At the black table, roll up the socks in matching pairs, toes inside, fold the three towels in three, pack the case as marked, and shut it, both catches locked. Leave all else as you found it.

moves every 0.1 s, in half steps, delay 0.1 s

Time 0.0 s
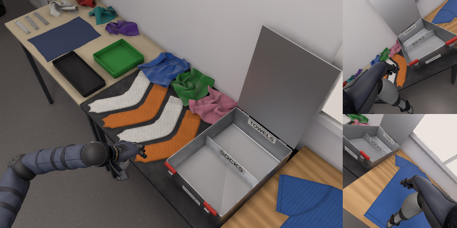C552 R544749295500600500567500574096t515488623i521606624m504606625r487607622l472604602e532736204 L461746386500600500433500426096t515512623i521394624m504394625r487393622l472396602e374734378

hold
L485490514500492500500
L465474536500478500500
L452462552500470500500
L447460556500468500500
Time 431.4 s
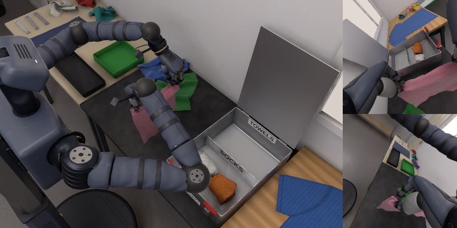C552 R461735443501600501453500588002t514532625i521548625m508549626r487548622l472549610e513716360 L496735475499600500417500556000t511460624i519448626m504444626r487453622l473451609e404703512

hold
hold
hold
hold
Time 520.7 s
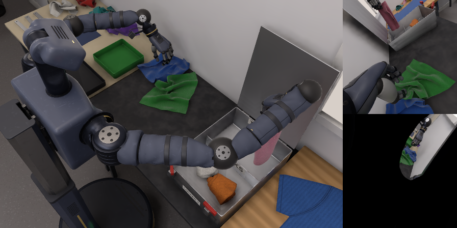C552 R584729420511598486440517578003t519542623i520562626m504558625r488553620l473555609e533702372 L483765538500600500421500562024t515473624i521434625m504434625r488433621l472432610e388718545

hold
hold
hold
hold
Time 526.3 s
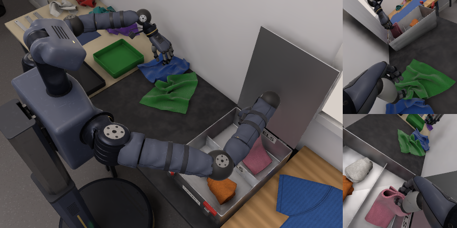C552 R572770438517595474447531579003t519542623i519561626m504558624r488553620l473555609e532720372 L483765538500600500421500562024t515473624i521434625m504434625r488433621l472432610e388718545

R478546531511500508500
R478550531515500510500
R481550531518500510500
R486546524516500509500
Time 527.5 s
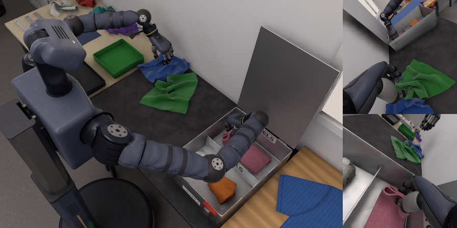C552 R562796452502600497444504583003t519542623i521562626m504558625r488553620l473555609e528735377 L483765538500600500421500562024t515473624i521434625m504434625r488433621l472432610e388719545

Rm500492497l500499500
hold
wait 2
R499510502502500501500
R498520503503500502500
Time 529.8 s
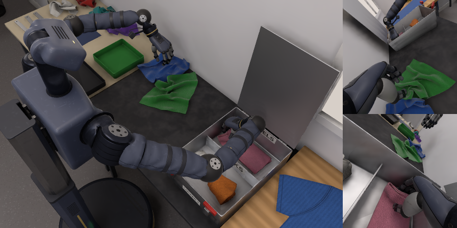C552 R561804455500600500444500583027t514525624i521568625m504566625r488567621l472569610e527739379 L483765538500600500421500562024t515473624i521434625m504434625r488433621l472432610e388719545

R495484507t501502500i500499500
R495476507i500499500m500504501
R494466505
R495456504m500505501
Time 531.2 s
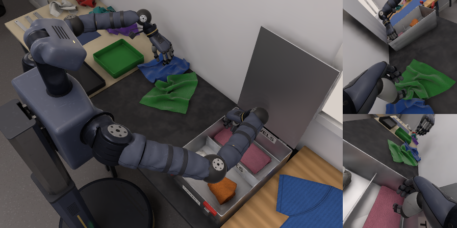C552 R561790455500600500445500583026t515526624i521567625m504567625r488568621l473570610e529733376 L483765538500600500421500562024t515473624i521434625m504434625r488433621l472432610e388718545

R513476482
R513476478m500497500
R505454479500502500500m500495500
R491428484500506500500
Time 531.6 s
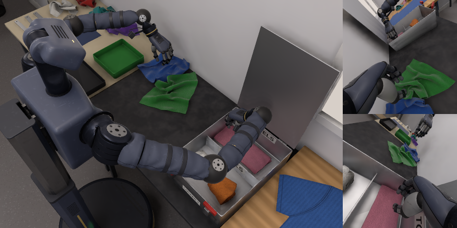C552 R563786452500600500444500583029t515526624i521567625m504572626r488568621l473570610e529731374 L483765538501600500421500562024t515473624i521434625m504434625r488433621l472432610e388718545

R485414487500506500500m500498499
R483412486500506500500
R483414486499506502500m500499500e503464471
R486420488500506500500e504464476
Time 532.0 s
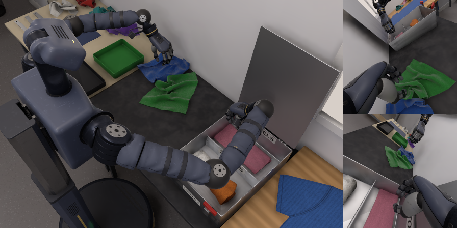C552 R560769449500600500448500585027t515526624i521567625m504568625r488568621l473570610e530726367 L483765538500600500421500562024t515473624i521434625m504434625r488433621l472432610e388718545

R491450492
R497482498
R499500502499500502500
hold
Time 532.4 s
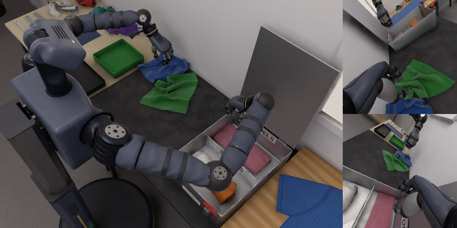C552 R558758447501600500450500587026t515526624i521567625m504567625r488568621l473570610e530721363 L483765538500600500421500562024t515473624i521434625m504434625r488433621l472432610e388718545

R497500505500502500500t500498500i500502500m500502500r500502500l500502500 L498502499500502500500t500503500i500497500m500497500r500497500l500496499
R476502527500512500500 L490512490500514500500
R455504551500522500500 L481524482500528500500i500497500
R443506565500526500500 L478532480500534500500
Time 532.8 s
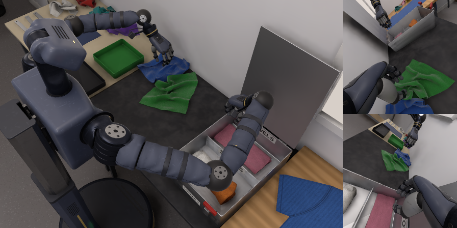C552 R557758449500600500453500588029t515525624i521569625m504569625r488569621l473571610e530721363 L482766537500600500424500565028t515475624i521432625m504431625r488431621l472429609e388719545

R440506568500526500500 L478532480500534500500
R442506567502526501500 L478532480500534500500
R443504565502528501500 L477532477500534500500
R441504564500528500500e505502531 L477530477500534500500
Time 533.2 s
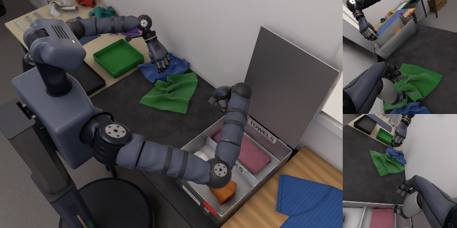C552 R544760463500600500471500596030t515524624i521569625m504569625r488570621l473572610e530723367 L477773533501600500443500582030t515475624i521431625m504431625r488430621l472428609e389723544

R441508564501526498500e505502535 L476532478499534502500
R448526557501522498500 L477532481499534502500
R457544548502520501500 L478532480500536500500
R460554543502520501500 L477532477500536500500
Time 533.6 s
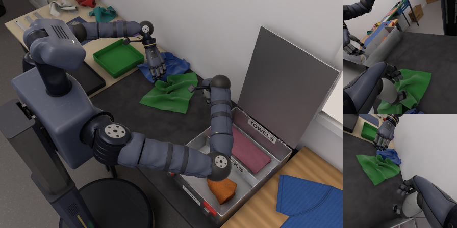C552 R532762476500600500490500599030t515524624i521569625m504569625r488570621l473572610e531725374 L473780528500600500465501594030t515475624i521431625m504431625r488430621l472428609e390726543

R461554541500518500500 L477530477502534501500e512506496
R461554541500518500500 L477530477502534501500e511506495
R460554543500518500500 L476530478500534500500e513510495
R459556542501518498500 L476532478499534502500e512512494
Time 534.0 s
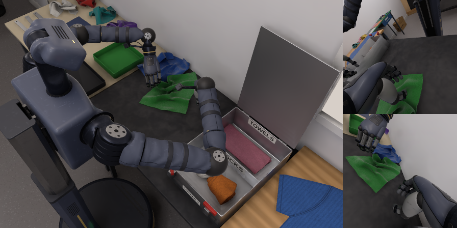C552 R524774485500600500504500600030t515524624i521569625m504569625r488570621l473572610e530731382 L468786523500600500490500600030t515475624i521431625m504431625r488430621l472428609e392728542

R461554541501518498500 L478532480499534502500
R461554541500518500500 L479532478500534500500
R461554541500518500500 L479530478500532500500
R459554542500518500500 L486518485500520500500
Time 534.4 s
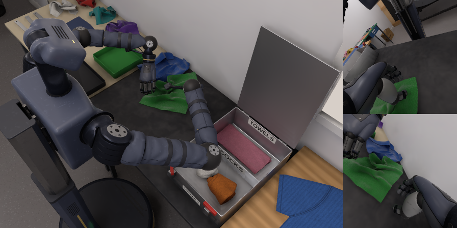C552 R515786494500600500517500599030t515524624i521569625m504569625r488570621l473572610e526739391 L463793518500600500516500599030t515475624i521431625m504431625r488430621l472428609e394731540

R463550540501516498500
R476532524501510498500
hold
hold
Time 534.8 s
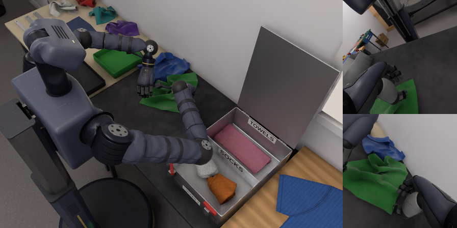C552 R508796502500600500527500596030t515524624i521569625m504569625r488570621l473572610e520746400 L461796517500600500525500597030t515475624i521431625m504431625r488430621l472428609e395732540

hold
hold
hold
R500522500 L498522499500506500500
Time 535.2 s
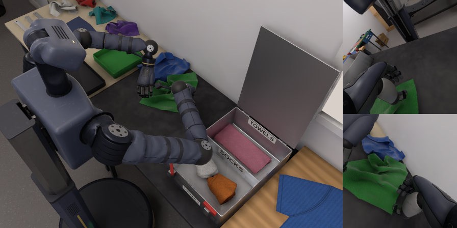C552 R508796502500600500528500596030t515524624i521569625m504569625r488570621l473572610e520746400 L461796517500600500524500597030t515475624i521431625m504431625r488430621l472428609e395732540

R500544497 L498544496500510500500
R499556494e491516496 L500556493500512500500
R499552494 L502552494500512500500
R500538497 L500538497
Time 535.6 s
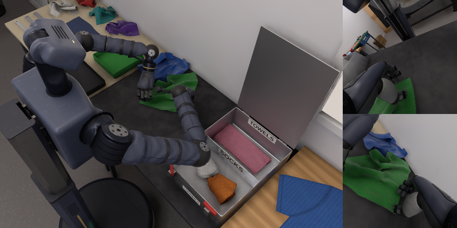C552 R508803501500600500528500596030t515524624i521569625m504569625r488570621l473572610e519749399 L461803516500600500530500595030t515475624i521431625m504431625r488430621l472428609e397736538

R498524499 L498522499
R497514500 L498514499
R497514500 L500514500
L500510500
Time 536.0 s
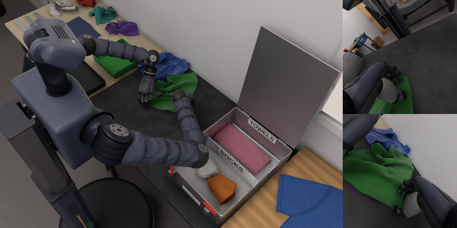C552 R508809501500600500528500596030t515524624i521569625m504569625r488570621l473572610e517751399 L461809515500600500533500594030t515476624i521431625m504431625r488430621l472428609e399739536

hold
hold
Rt500504500i500497500m500496500r500496500l500496500 Lt500496500i500503500m500503500r500504500l500505500
Rt500505500i500496500m500495500 Li500504500m500504500r500505500
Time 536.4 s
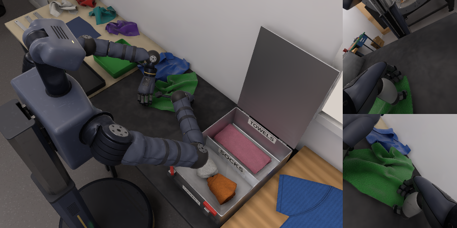C552 R508810501500600501528499596030t515524624i521569625m504569625r488569621l473571610e517751399 L461810515500600500533500594030t515476624i521431625m504431625r488430621l472428609e399739536

Ri500496500r500496500l500496500 Lt500495500r500505500l501505500
Rt500504500i500496500m500495500r500496500l500495500 Lt500496500i500504500m500504500r500505500l501505500
Rt500504500i500496500m500496500r500496500l500495500 Lt500496500i500504500m500504500r500505500l500505500
Rt500504500i500496500m500496500r500496500l500494500 Lt500496500i500504500r500505500
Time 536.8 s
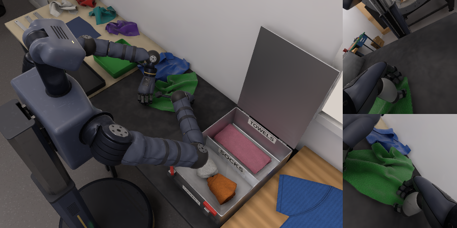C552 R508810501500600501528499596019t514529624i521564625m504562625r488564621l473565610e517752399 L461810515500600500533500594021t515472624i521436625m504436625r488437622l473435609e399739536

Rt501504500i500496500m500496500r500496500l500494500 Lt500496500i500504500m500504500r500505500l500504500
Rt501504500i500496500m500496500r500496500l500494500 Lt500496500i500504500r500505500l500504500
Rt500505500i500496500m500496500r500496500l500494500 Lt500495500i500504500m500504500r500505500l500504500
Rt500505500i500496500m500496500r500496500l500494500 Lt500495500i500504500m500504500r500505500l500504500
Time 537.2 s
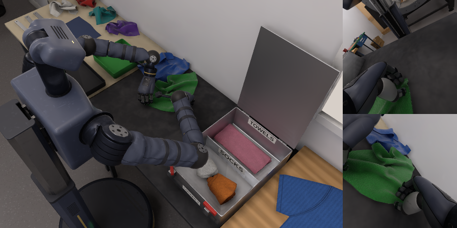C552 R508810501500600501528499596010t515533624i521559625m504557625r488559621l473557610e517752399 L461810515500600500533500594013t515469624i521441625m504440625r488444622l472440609e399739536

Rt500505500i500495500m500496500r500496500l500494500 Lt500495500i500504500m500504500r500505500l500504500
Rt500505500i500495500m500496500r500495500l500494499 Lt501494500i500504500m500504500r500505500l500504500
Rt500506500i500495500m500495500r500495500 Lt501494500i500505500m500505500r500505500l500504500
Rt500504499i500494499m500495500r500495500 Lt501498499i500505500m500505500r500504500l501504500
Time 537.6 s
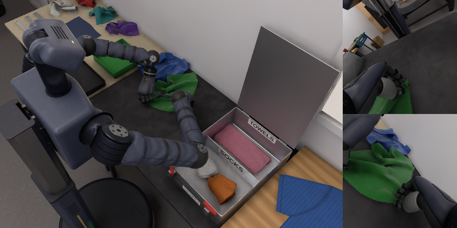C552 R508809501500600501528499596004t515536625i521555626m504554626r488553622l472550609e517751399 L461809515500600500533500594006t514465625i521445626m504444625r487450622l472446609e399739536

Rt500503499i500493499m500494500r500495500 Li500506499m500505500l501505500
Rt501505499i500495499m500498499 Li500507499m500506500
R502510497t502519494i499493497m500496497 Lm500506500
Rt503531488i499487494m501493496 Lt501492498i499503499m500502499
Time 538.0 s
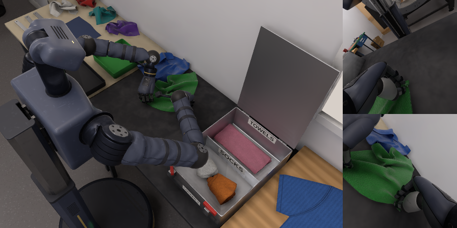C552 R508809501500600501528499596003t515534626i521552626m504552626r488548622l472549609e517751399 L461809515500600500533500594002t515467625i522449626m504449626r488453622l473451609e399739536

Rt505539482i498482491m501490494 Lt502479493i498509496m501504497
Rm501490495 Lt503469487i498515493m501507495
Rt504537483i497482492 Lt504466485i498517492m501508496
hold
hold
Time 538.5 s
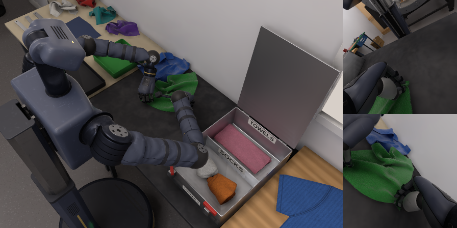C552 R508809501500600501528499596000t515537625i521553626m504553626r488547622l472549609e517751399 L461809515500600500533500594000t515464624i523450625m504450625r488453622l473451609e399739536

Li496517492
hold
Lm500509495
Li497518492
hold
Lt505468485
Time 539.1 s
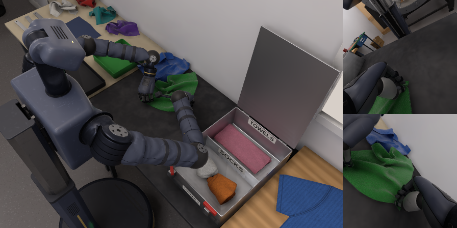C552 R508809501500600501528499596000t514537625i520553626m504553626r488547622l472549609e517751399 L461809515500600500533500594000t514463624i522450626m503451625r488453622l473451609e399739536

hold
Li497518492m502509496
hold
Lt504467485
hold
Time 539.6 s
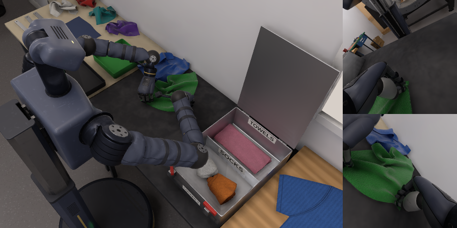C552 R508809501500600501528499596000t514537625i520553626m504553626r488547622l472549609e517751399 L461809515500600500533500594000t515463625i522451625m505451625r488453622l473451609e399739536

hold
R502480494 L500480493500494500500e490486510
R500452490497496500500 L497452483500488500500
R499432492500490500500 L495432472500482500500i497518491
R499428492500486500500 L492428465500478500500
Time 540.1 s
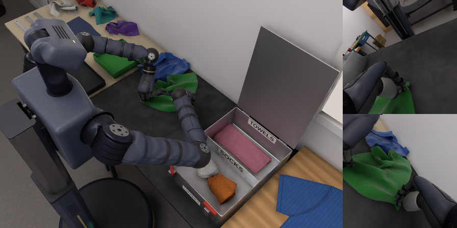C552 R508803500500600500526500597000t514538625i520553626m504553626r488547622l472549609e519750398 L461803513500600500528500596000t515463625i522450625m505451625r488453622l473451609e397736538

R499428492500484500500 L492428463500476500500
R499434494500484500500 L492434465499478502500i497519491
R500460497499490502500 L495460479499486502500
R500486500499496502500
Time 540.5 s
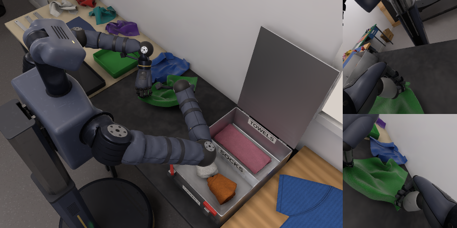C552 R507789499500600501515499599000t514538625i520553626m504553626r488547622l472549609e523743396 L459789506500600500512500599000t514462625i522449626m505450626r488453622l473451609e390732541

L500500500
R502500501
hold
hold
hold
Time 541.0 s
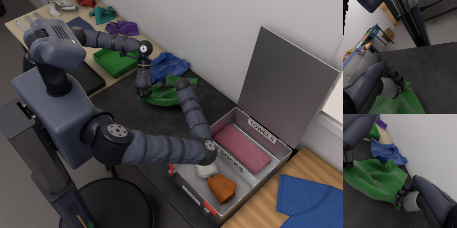C552 R507788499500600500514500599000t514538625i520553626m504553626r488547622l472549609e524742396 L459788506500600500511500599000t514462625i521449626m505450626r488453622l473451609e389731541

hold
R495470507500492500500e509478508 L495472489500488500500e487482508
R491442513500482500500 L490442479500478500500
R490426518500478500500 L488428475500474500500
R487430518500478500500 L488430475498474499500
